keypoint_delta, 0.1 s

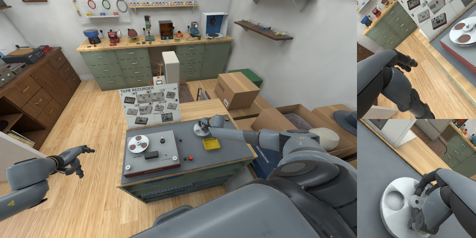R 183 724 540, 0 100 0, -29 0 96, 12, tips 17 26 108, 26 65 109, 6 45 64, -13 42 57. L -444 565 221, 0 100 0, 14 0 -99, 96, tips 17 13 122, 29 -106 123, 6 -107 125, -18 -107 121. Base. Head -19 49. Camera 754, 0 75 66, 100 0 0

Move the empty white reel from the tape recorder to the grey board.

R502510501496500512504500489t502515494i499485492m500500500r500499500 L499500500t500500500m500500500 B500500500
